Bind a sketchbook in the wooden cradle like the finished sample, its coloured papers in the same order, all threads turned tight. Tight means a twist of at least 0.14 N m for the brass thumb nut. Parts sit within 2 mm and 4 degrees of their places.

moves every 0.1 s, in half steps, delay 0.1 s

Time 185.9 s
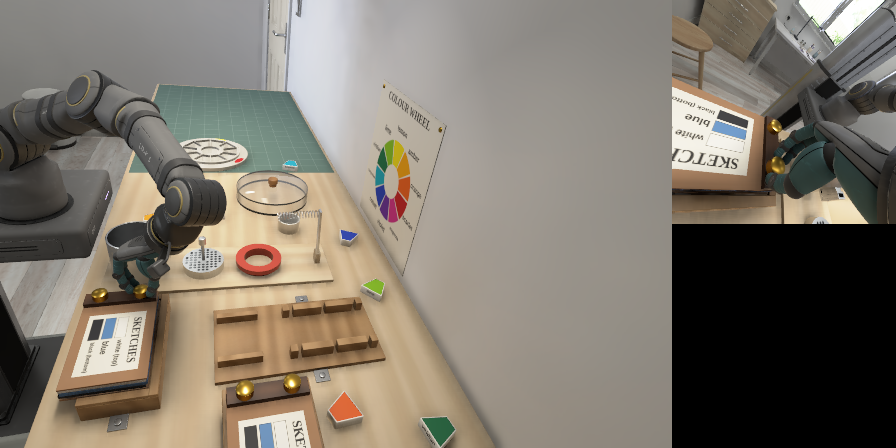C533 R433619372500600500404500529021t513523604i520555604m505558605e404562422

Rt500496501
hold
hold
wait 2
R500498498500450500500
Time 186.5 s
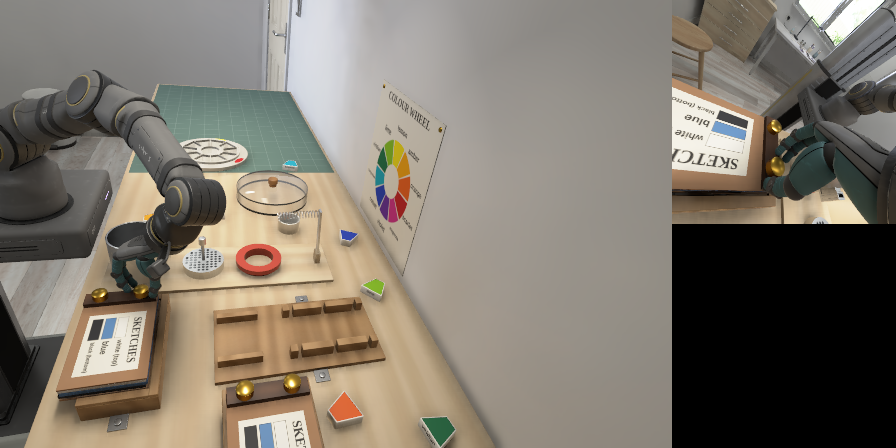C533 R433619372500600500404500529030t512518605i520560605m505561605e404562422

R498496496500400500500
R498496496500360500500
R498496498500342502500
R498496500498334502500
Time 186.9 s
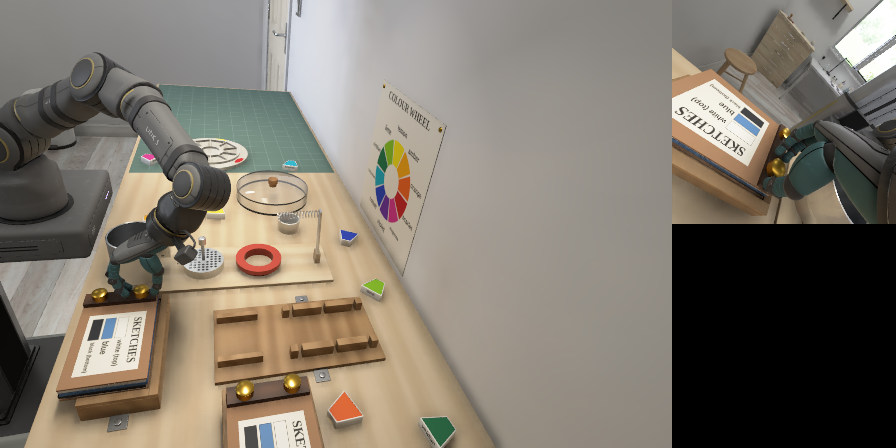C533 R433618371501600500402501481030t512518605i520560605m505561605e402556429

R500498502498330502500
R500500504500330502500
R500502504500330502500
R500502504500330502500
